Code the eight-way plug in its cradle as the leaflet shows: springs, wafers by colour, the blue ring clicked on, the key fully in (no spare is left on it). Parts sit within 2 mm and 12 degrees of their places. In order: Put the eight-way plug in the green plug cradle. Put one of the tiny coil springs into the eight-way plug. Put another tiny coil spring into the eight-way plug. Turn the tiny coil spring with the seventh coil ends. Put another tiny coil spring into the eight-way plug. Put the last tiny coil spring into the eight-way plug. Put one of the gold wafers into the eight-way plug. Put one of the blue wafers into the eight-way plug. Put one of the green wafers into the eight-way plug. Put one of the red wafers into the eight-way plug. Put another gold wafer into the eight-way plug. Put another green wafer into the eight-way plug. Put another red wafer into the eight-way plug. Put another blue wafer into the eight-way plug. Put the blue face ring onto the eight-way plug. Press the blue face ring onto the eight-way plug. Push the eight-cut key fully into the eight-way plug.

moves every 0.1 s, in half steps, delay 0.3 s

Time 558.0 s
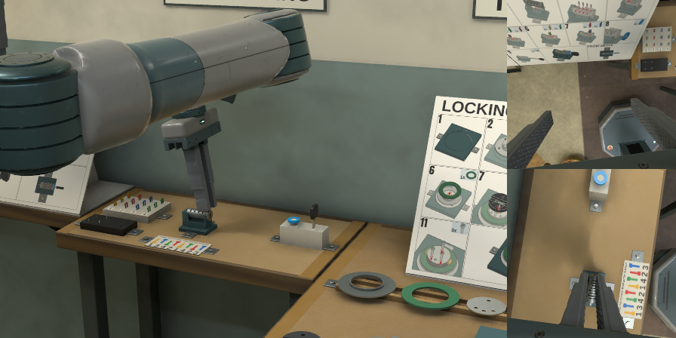C518 R475639615516598492457500409013e504553546 L368576632500600500594500465128e291521597

R502500496505500509500
hold
hold
hold
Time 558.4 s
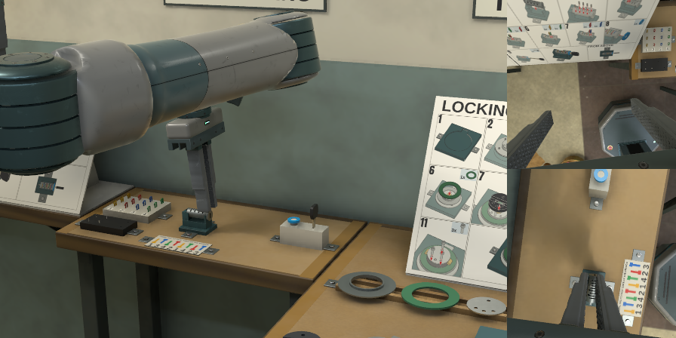C518 R475639614509599495457500410013e508554543 L368576632500600500594500465128e291521597

R501498498500500500497
hold
R501498498500500500497
hold
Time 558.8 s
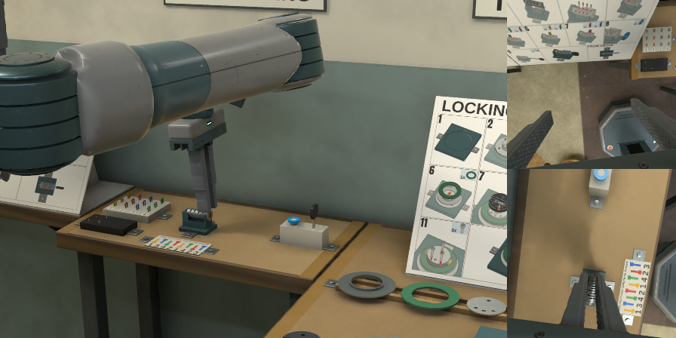C518 R475639615508600496457500410013e509554543 L368576632500600500594500465128e291521597

R499498497500500500497
hold
hold
hold
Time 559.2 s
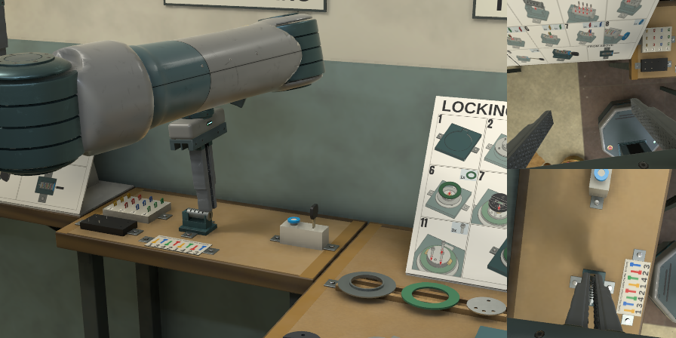C518 R476639615508600496457500410007e509554543 L368576632500600500594500465128e291521597

hold
R501500498502500501500
R501500498510500498500
R501500498518500492500
R501500498526500489500
R502500496529500486500
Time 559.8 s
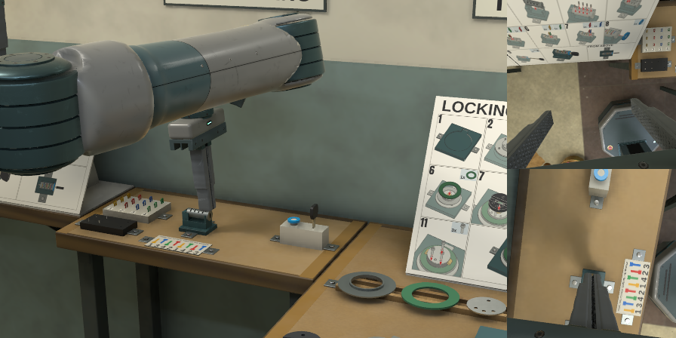C518 R475639615508600497457501410002e509554542 L368576632500600500594500465128e291521597

R501498498532502485500
R501498498532502485500
R501498498529500486500
R501498498527500487500
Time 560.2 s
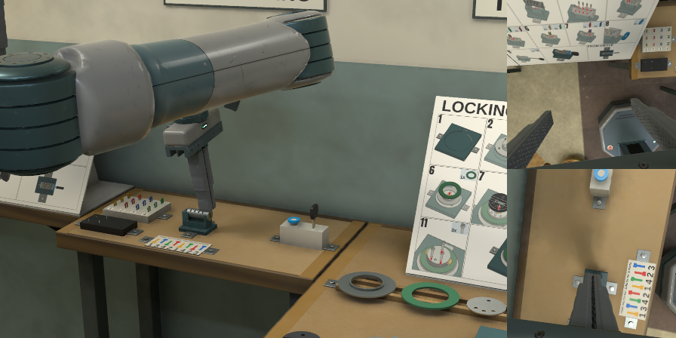C518 R475639614515598511458517411002e514552538 L368576632500600500594500465128e291521597

R501500498518500492500
R501500498510500496500
hold
hold
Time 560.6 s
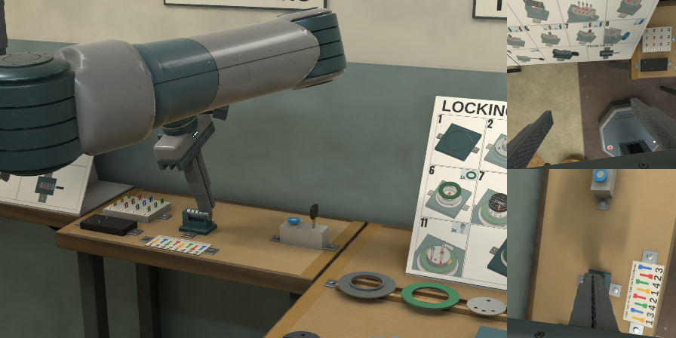C518 R475639614523593527460535415002e516552536 L368576632500600500594500465128e291521597

hold
R502500501490500504500
R502500501478500511500
R504500502468500515500
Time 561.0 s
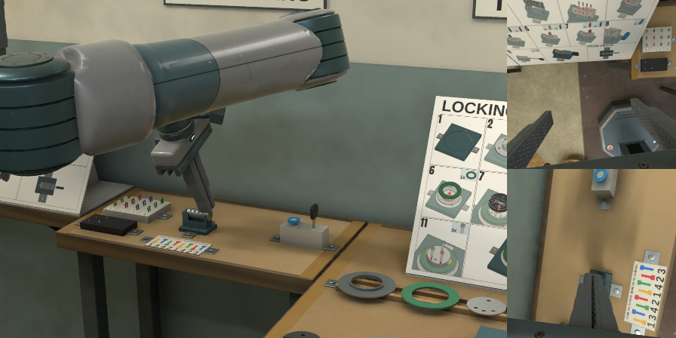C518 R475639614524592530460538416002e517552536 L368576632500600500594500465128e291521597

R504498502462500519500
R504498502457500519500
R501498503459500520500
R501498503473500513500
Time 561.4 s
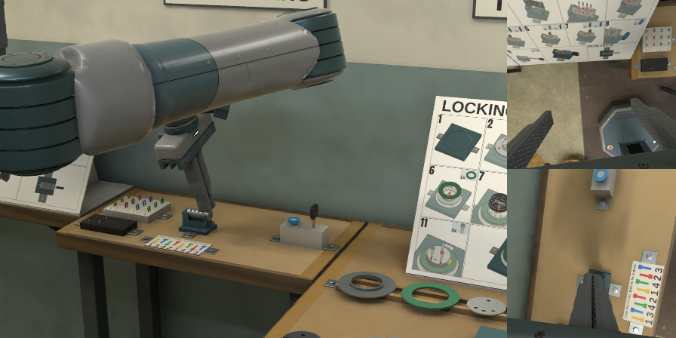C518 R475639614518597518459524412002e514552538 L368576632500600500594500465128e291521597

R501498503486500507500
hold
hold
hold
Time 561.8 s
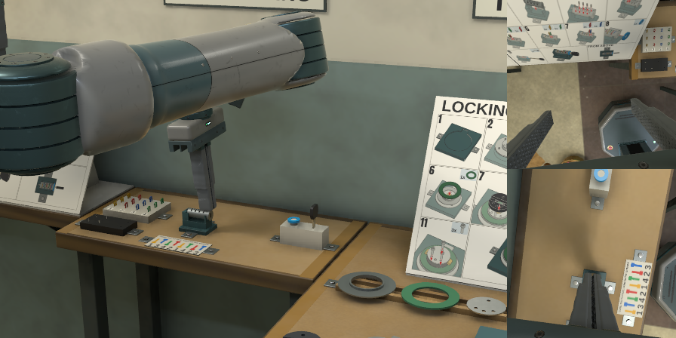C518 R476639614508600497457501410002e509554543 L368576632500600500594500465128e291521597

hold
R498498499
R496500498
hold
R496500498502500501511
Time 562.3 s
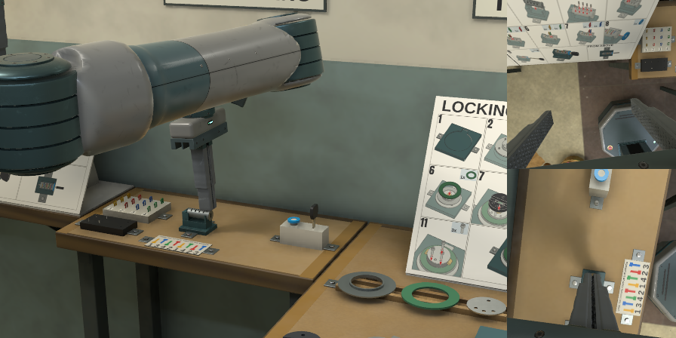C518 R476639614508600496457499409002e509554543 L368576632500600500594500465128e291521597

hold
hold
hold
hold
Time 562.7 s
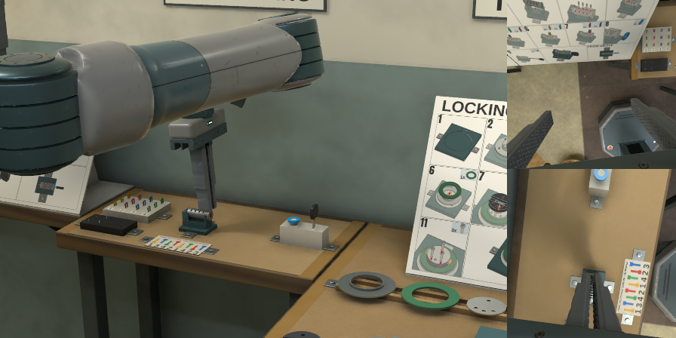C518 R475639615508600496457500410013e509554543 L368576632500600500594500465128e291521597

R502498496
R502498496500500500487
hold
hold
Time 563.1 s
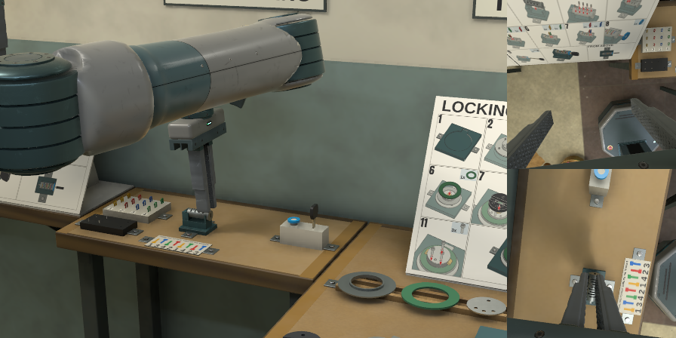C518 R475639615507600496457500410013e509554543 L368576632500600500594500465128e291521597

R502498496
hold
hold
R499498497
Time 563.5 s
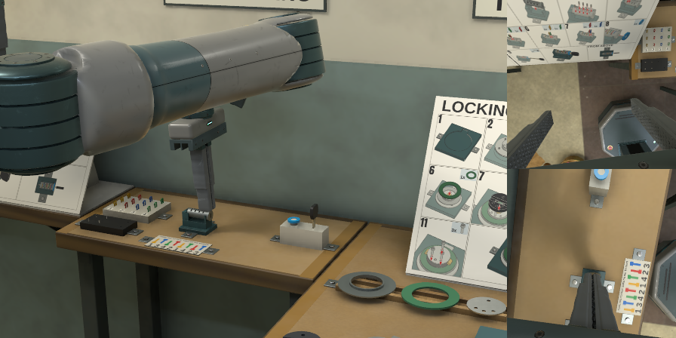C518 R475639615507600496457500410001e509554543 L368576632500600500594500465128e291521597

R498500499498500499500
R498500504488500504500
R500500504476500512500
R501500507465500516500
R503500508460500518500
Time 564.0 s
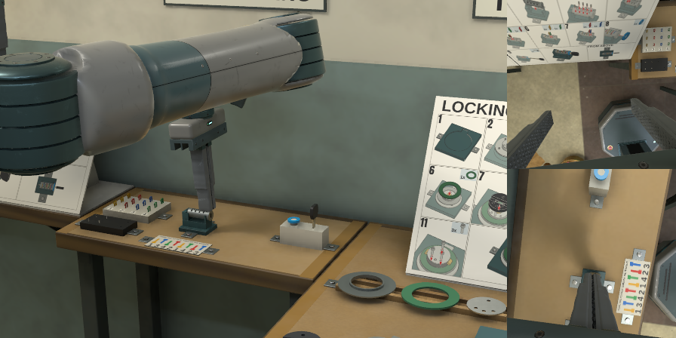C518 R475639615508600496457499410001e508554543 L368576632500600500594500465128e291521597

R502500510462500519500
R502500510467502517500
R502500510483502510500
hold
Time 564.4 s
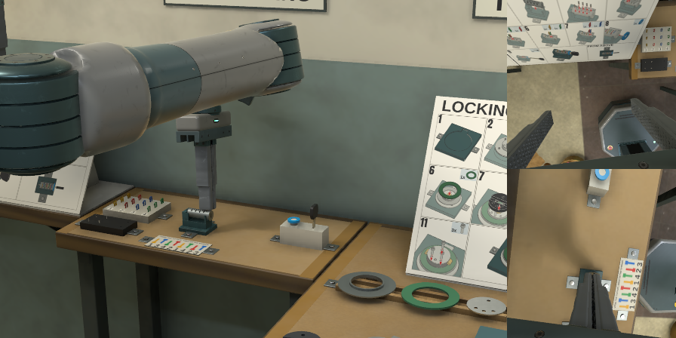C518 R475639615499597475459477412002e496559552 L368576632500600500594500465128e291521597

R503500508
R503500508504500500500
hold
hold
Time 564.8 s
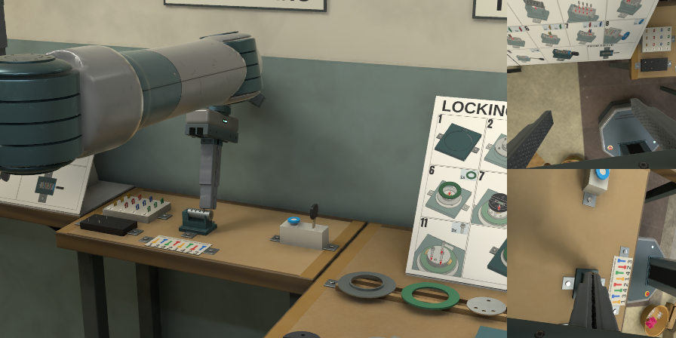C518 R475639615493592462460463416002e487562556 L368576632500600500594500465128e291521597

hold
hold
R502500505516502493500
R501500503526502489500
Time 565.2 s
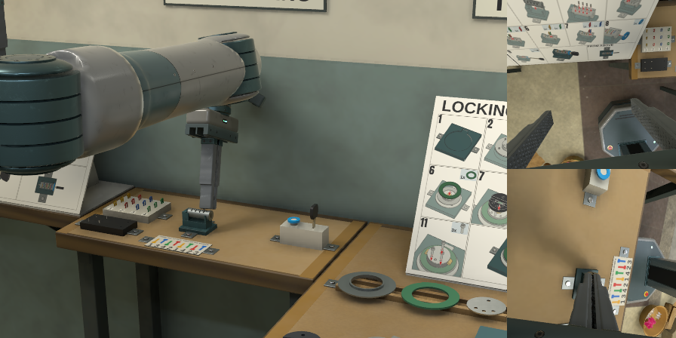C518 R475639615493592462461462416002e487562557 L368576632500600500594500465128e291521597

R500500500538502486500
R499500497544502483500e589458448 Le502502501
R497500497544502483500
R497500497539500484500
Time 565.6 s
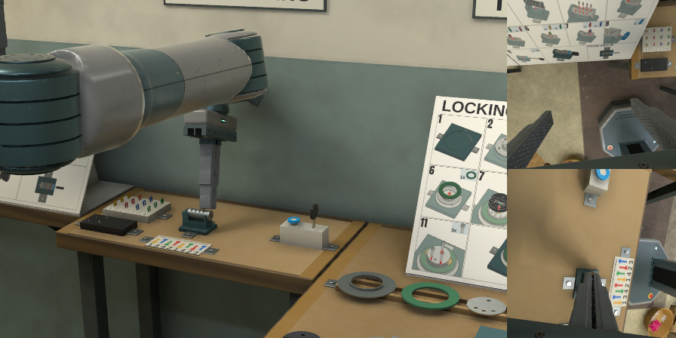C518 R475639615496595469459471414002e496559552 L368576632500600500594500465128e291521597

R496500498528500490500
R496500498515500495512
hold
hold
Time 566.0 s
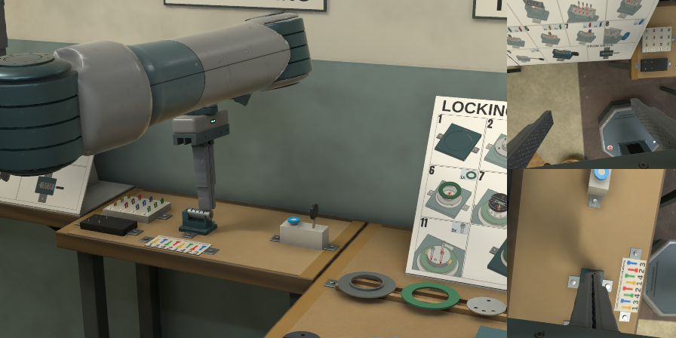C518 R475639615507599492457496410001e507552544 L368576632500600500594500465128e291521597

hold
hold
hold
R502498494509500495500
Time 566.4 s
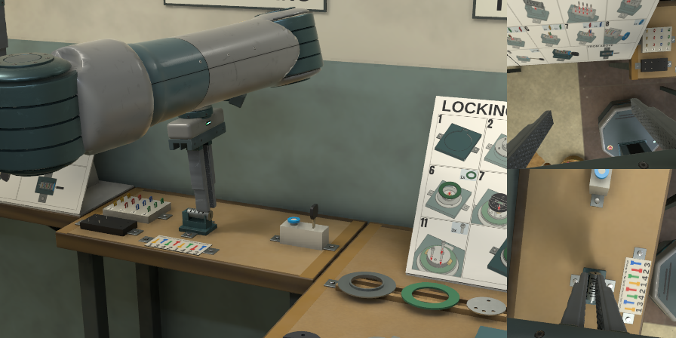C518 R475639615508600496457500410013e508552543 L368576632500600500594500465128e291521597

R504498495519500491500
R505498493528500485500
R504498495532500485500
R503498497525500491500
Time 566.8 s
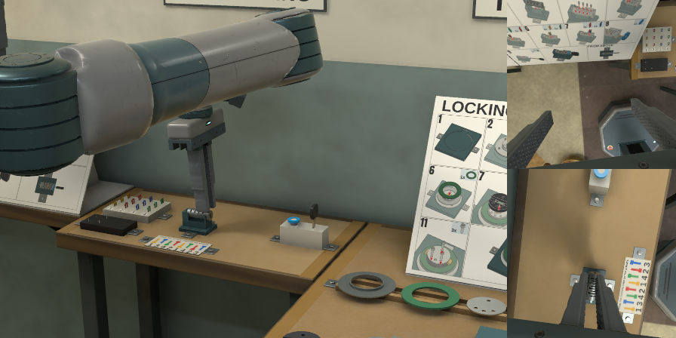C518 R475639615509600498457502410013e510551542 L368576632500600500594500465128e291521597

R501498498515500495500
R501498498
hold
hold
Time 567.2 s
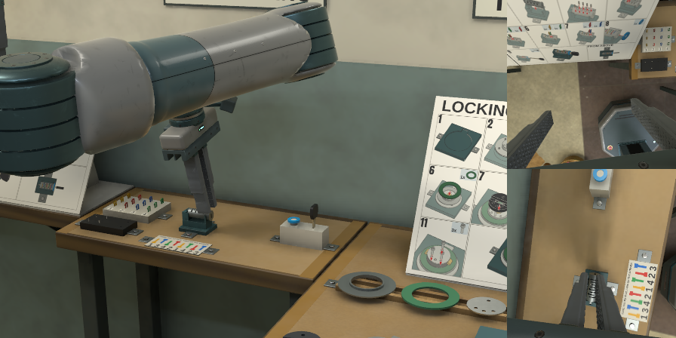C518 R475639614516598514458520411013e514550538 L368576632500600500594500465128e291521597

R499498497500500500487
hold
hold
hold
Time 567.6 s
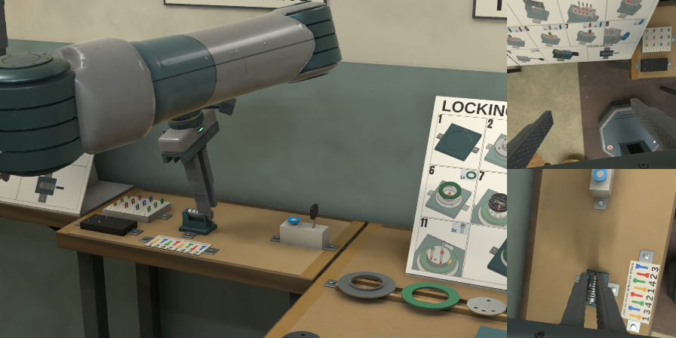C518 R475639614517597515458521412012e514549538 L368576632500600500594500465128e291521597

hold
hold
hold
R498498499
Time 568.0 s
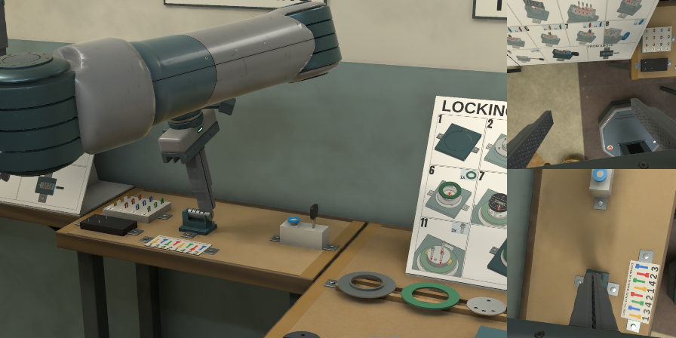C518 R475639614517597515458521412001e514549538 L368576632500600500594500465128e291521597

R496498500
hold
R498500499508500497500
R501500498518500492500
R502500496527500487500
R502498496529500486500
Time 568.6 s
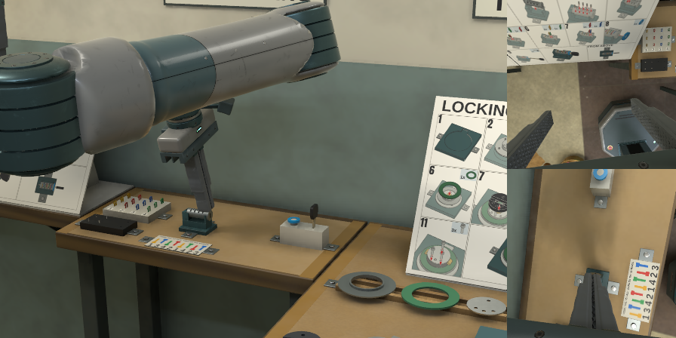C518 R475639615517597516458522412001e513549539 L368576632500600500594500465128e291521597

R500498496532500485500
R499498497531500487500
R499500497522500489500
hold
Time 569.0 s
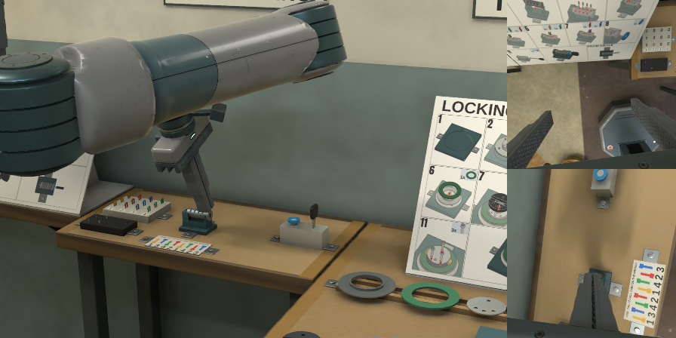C518 R475639614524592531460539417001e516549536 L368576632500600500594500465128e291521597

hold
hold
hold
R503498499494500504500
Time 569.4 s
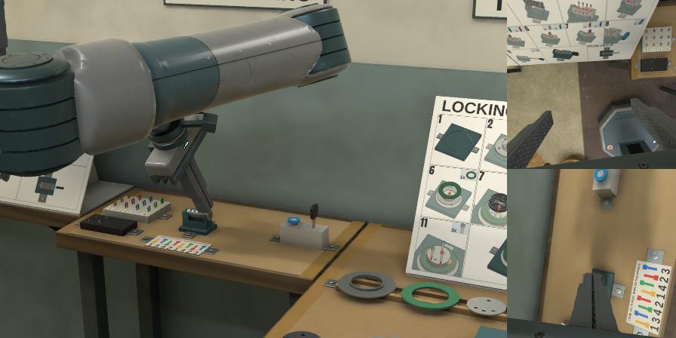C518 R475639614529587540463548421001e516550536 L368576632500600500594500465128e291521597

R503496499486500507500
R504496500474500511500
R503496499465500516500e479486519
R502496501457500519500
R502494501454500522500
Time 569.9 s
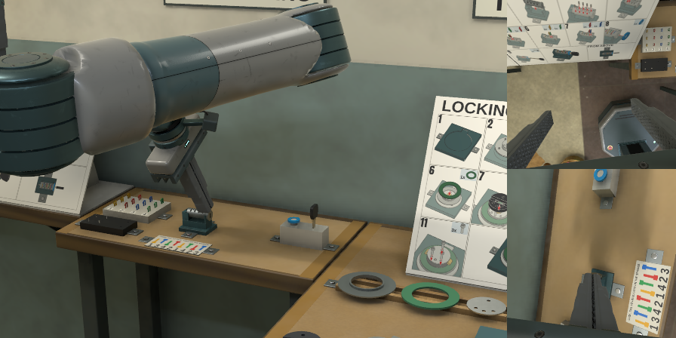C518 R475639614526590535461544419001e516550536 L368576632500600500594500465128e291521597

R500494500454500522500
R498496499459500522500
R499498497470500516500
hold
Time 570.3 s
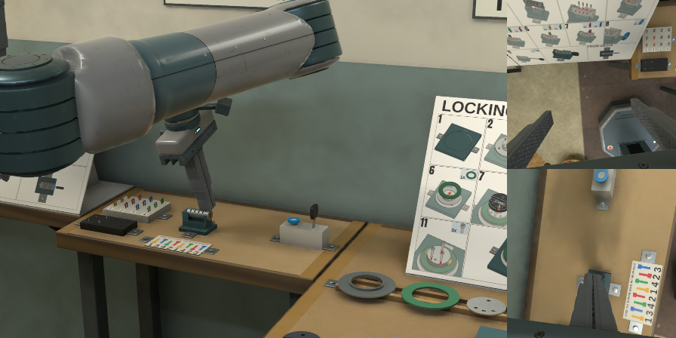C518 R476638615516598512458518411001e512548540 L368576632500600500594500465128e291521597

R500498496
hold
hold
hold
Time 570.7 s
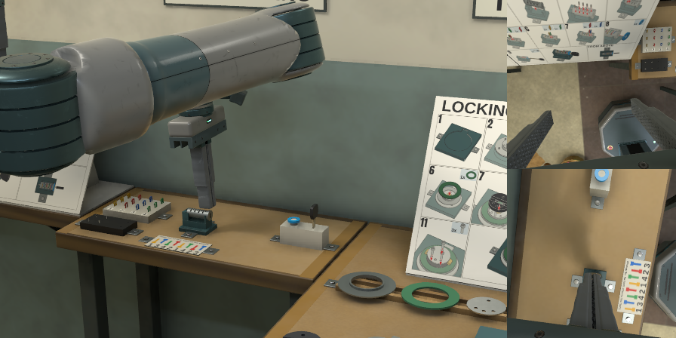C518 R475638615508600496457500410001e508550543 L368576632500600500594500465128e291521597

R501500498
R501504498
hold
R499504497
R498502499
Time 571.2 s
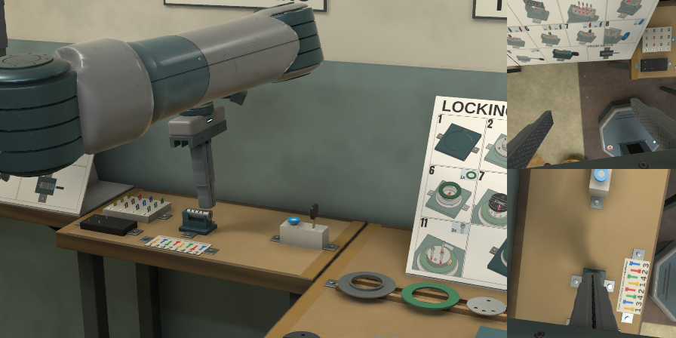C518 R475638615508600496457500410001e508551543 L368576632500600500594500465128e291521597

hold
R498500499
hold
hold
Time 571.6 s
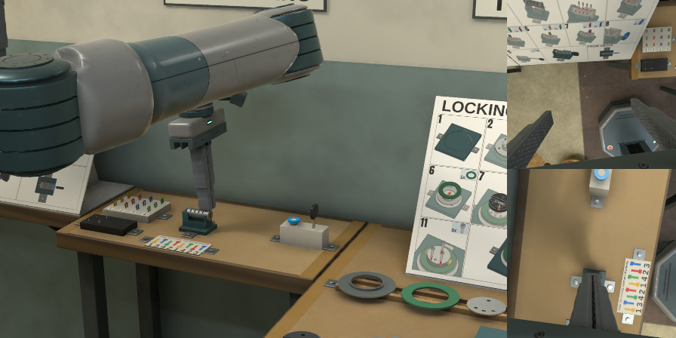C518 R475639615508600496457500410001e508551544 L368576632500600500594500465128e291521597

R499498497
R497498497
hold
hold
hold
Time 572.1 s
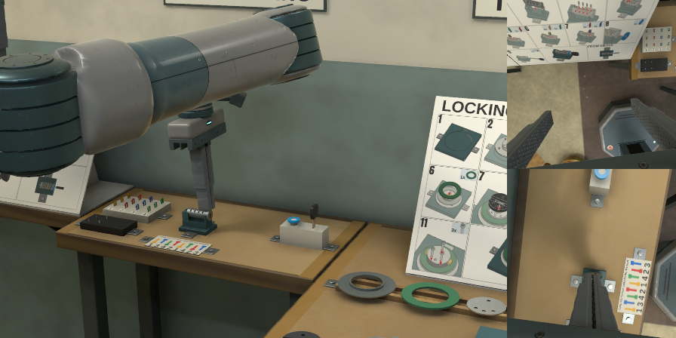C518 R475639615508600496457500410001e508551544 L368576632500600500594500465128e291521597

hold
R501498498502500501512
hold
hold
hold
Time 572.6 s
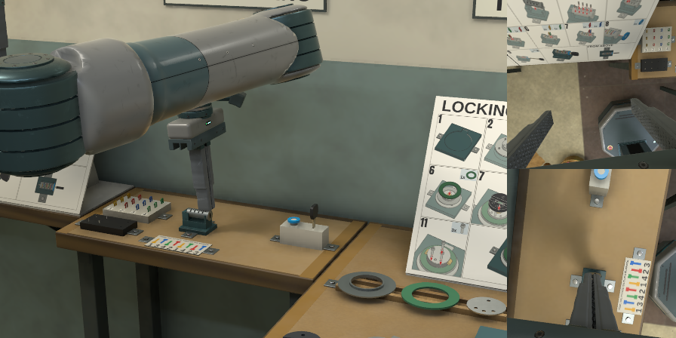C518 R475639615508600496457500410001e508551544 L368576632500600500594500465128e291521597

hold
R501490498
R501484498
R501484498
hold
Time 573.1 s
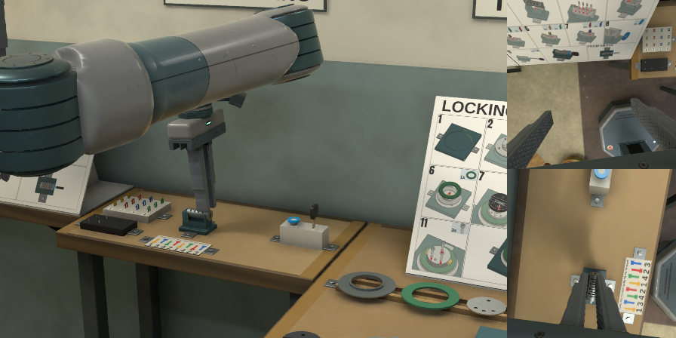C518 R475639615508600497457500410013e508551543 L368576632500600500594500465128e291521597

hold
hold
R499492497
R494486498
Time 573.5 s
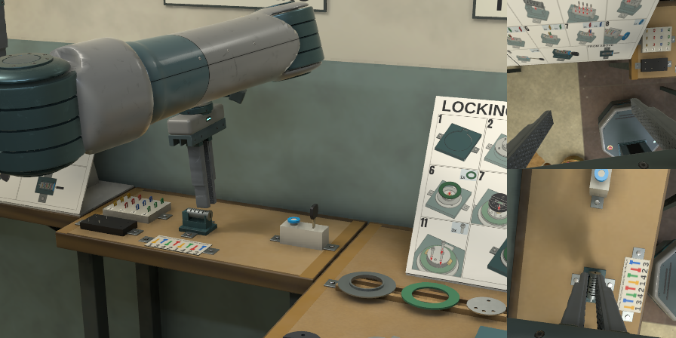C518 R475637615508600497457500410013e508550543 L368576632500600500594500465128e291521597

R470480500498500499500
R439482505499500497500
R404486512498500495500
R381494516498500495500
R367502519496500494500
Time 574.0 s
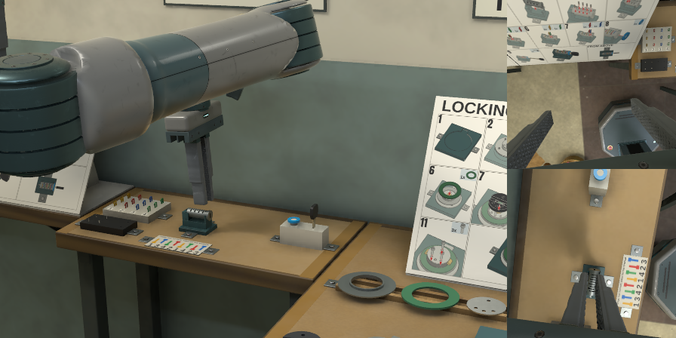C518 R471635615508600496457500410013e506549545 L368576632500600500594500465128e291521597

R363510517497500492500
R363518517
R370528516499500493500
R394538510498500495500
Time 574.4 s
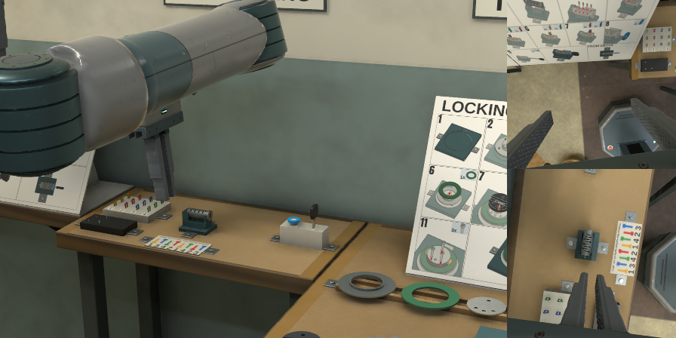C518 R450635619512599494457500410013e491549555 L368576632500600500594500465128e291521597

R423542507
R457538504
R482528501
R496516498
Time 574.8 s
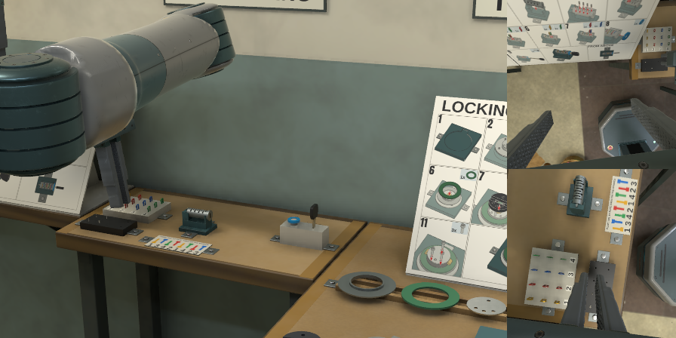C518 R433640621515599493457500410013e477552561 L368576632500600500594500465128e291521597

R502508496
R502504496
hold
hold
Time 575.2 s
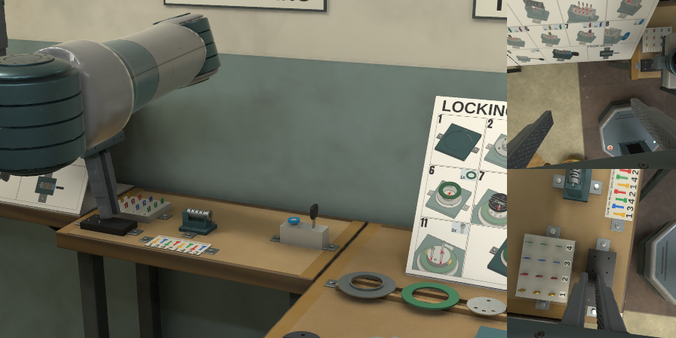C518 R429645622515599493457500410013e471556563 L368576632500600500594500465128e291521597

R501498498500500500497
hold
R502498496500500500497
R502498496
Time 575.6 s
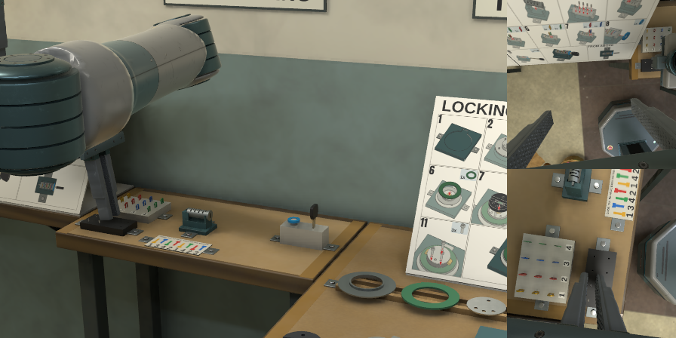C518 R429645622515599493457500410010e471557563 L368576632500600500594500465128e291521597

R502498496500500500497
hold
hold
hold
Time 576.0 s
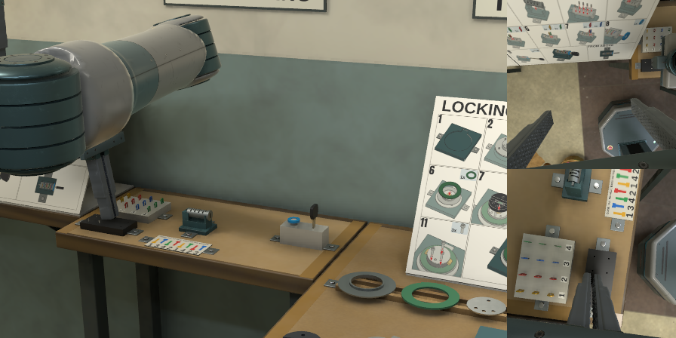C518 R429645622515599492457500410001e471557563 L368576632500600500594500465128e291521597

R501490498
R503482497
R517464496e509476499
R535452493
R572448488
R602454484
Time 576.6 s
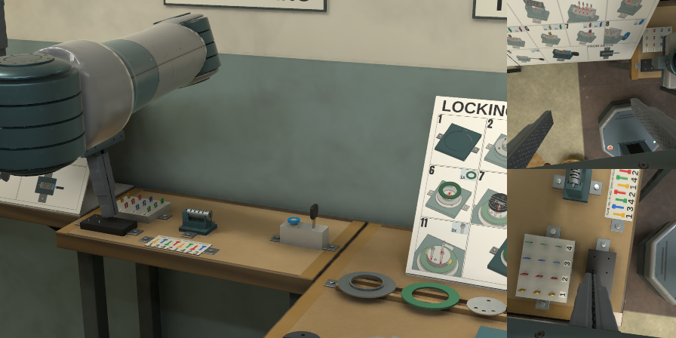C518 R429643622515599492457500410001e472555563 L368576632500600500594500465128e291521597

R626466483
R635476482
R638490481
R633502481
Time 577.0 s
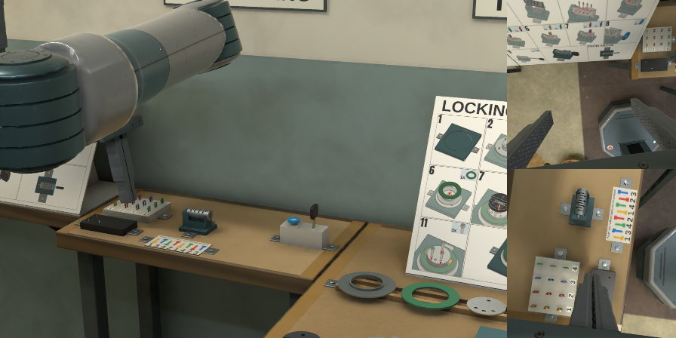C518 R444635620515599493457500410001e484549558 L368576632500600500594500465128e291520597

R611512483
R583520487
R550518490
R524510495501500498500
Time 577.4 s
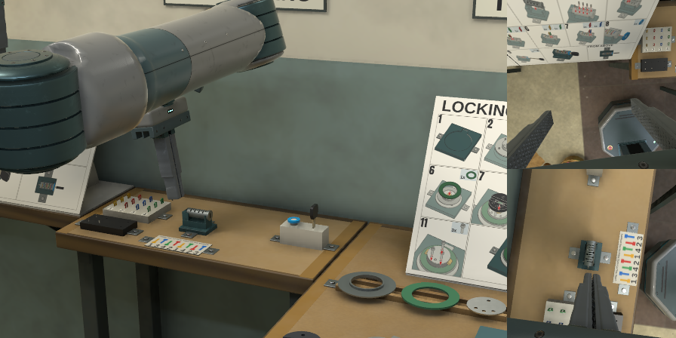C518 R466635617515599493457500410001e498548551 L368576632500600500594500465128e291520597

R508502497
hold
hold
hold
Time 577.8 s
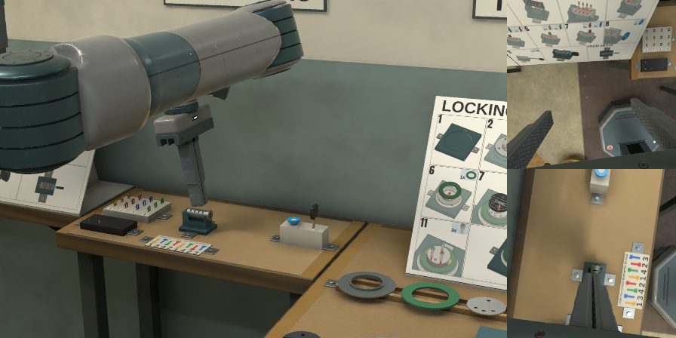C518 R472638617515599493457500410001e501550548 L368576632500600500594500465128e291520597

R501500498
R501504498
R501506498
hold
R496502498
hold
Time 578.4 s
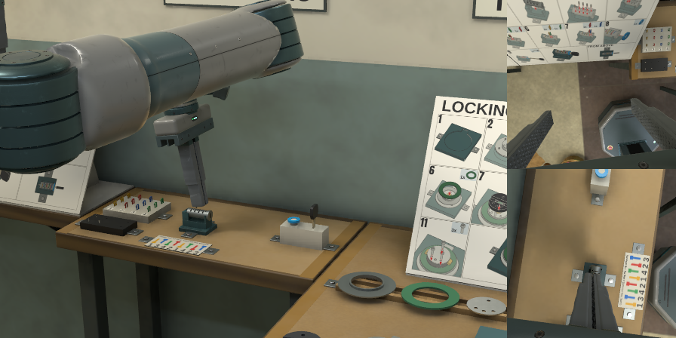C518 R472638617516598493457500410001e501550549 L368576632500600500594500465128e291520597

R497500497
R502498496
hold
R499498497
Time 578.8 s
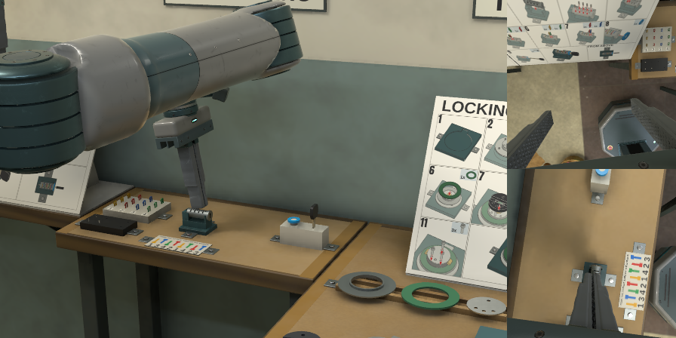C518 R472639617516598493457500410001e501551549 L368576632500600500594500465128e291520597

hold
hold
hold
hold
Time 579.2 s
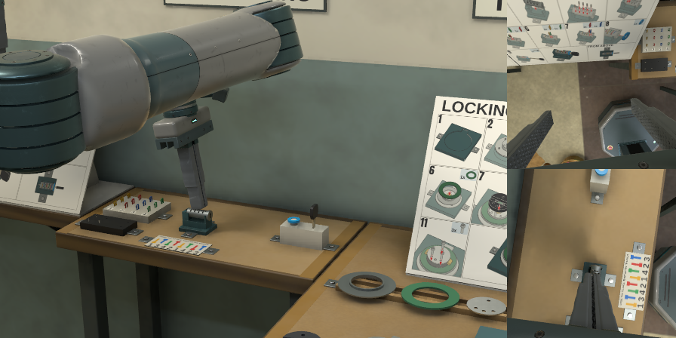C518 R472639616516598493457500410001e501550549 L368576632500600500594500465128e291520597

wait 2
R499498497500500500512
hold
R499498497
hold
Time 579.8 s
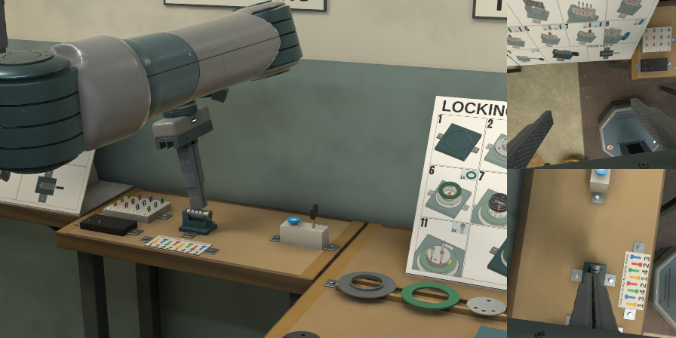C518 R471639617516598493457500410013e501550549 L368576632500600500594500465128e291520597

R501494498
R501488498
R486482498
R460478497
